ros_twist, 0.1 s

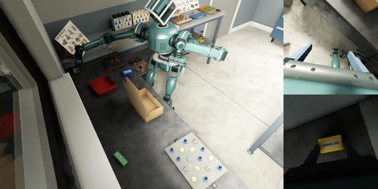R 597 -604 928, 36 -23 -90, -54 -84 0, 69. L 339 278 1056, 21 1 -98, -1 -100 -1, 110. Base. Camera 1264 637 1831, -56 -42 -72, -54 84 -6

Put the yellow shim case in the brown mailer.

right_twist: {linear: {x: -0.032, y: 0.056, z: 0.213}, angular: {x: 0.00, y: 0.00, z: 0.00}}
right_gripper: {position: 0.061}
left_twist: {linear: {x: 0.000, y: 0.000, z: 0.000}, angular: {x: 0.00, y: 0.00, z: 0.00}}
left_gripper: {position: 0.110}
cmd_vel: {linear: {x: 0.000, y: 0.000}, angular: {z: 0.00}}
